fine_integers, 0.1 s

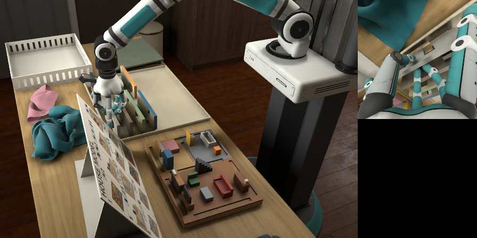R 687 -150 73, 0 0 -100, -100 -2 0, 24, tips 0 -20 146, 111 -36 131, 12 16 147, -12 16 147, -113 -37 129. Base. Camera 920 954 867, -34 -73 -60, -92 40 3
68652,-15019,7260,-22466,21949,-17,2376,0,-1962,14622,11052,-3571,13142,1198,1625,14688,-1181,1592,14653,-11320,-3709,12865,0,0,0

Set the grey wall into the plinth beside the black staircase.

68626,-15016,7226,-22464,21952,-17,2237,0,-1825,14624,11341,-3679,12852,1026,1443,14656,-1103,1461,14661,-11302,-3715,12883,2,-6,-3
